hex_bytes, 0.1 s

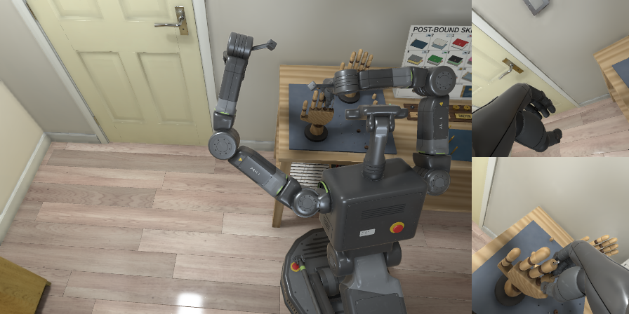R 308 935 882, 3 100 -1, -2 1 100, 10, tips 14 33 125, 22 58 126, 4 58 127, -13 70 122, -28 72 110. L -15 817 925, 0 100 0, 16 0 -99, 29, tips 15 -25 124, 21 -69 125, 4 -69 125, -12 -70 122, -28 -72 109. Base. Camera 1917, -3 83 56, 100 4 0

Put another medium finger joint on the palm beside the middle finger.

7FB7F9814800800800FFF800800800800800800800800800800800800800800800800800800800800800B2E800800800800800800800800800800800800800800800800800800
